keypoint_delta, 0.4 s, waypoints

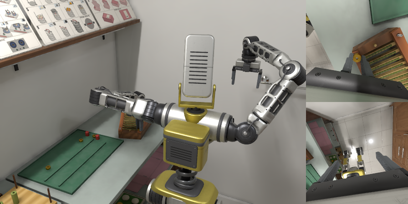R 462 526 1340, 0 100 0, 90 0 -44, 110. L -91 885 1524, 0 100 0, -62 0 78, 23. Base. Camera 960, 0 42 91, 100 1 0

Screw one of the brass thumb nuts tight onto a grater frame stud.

R500500500 L500500499535500504465500500 B500500500
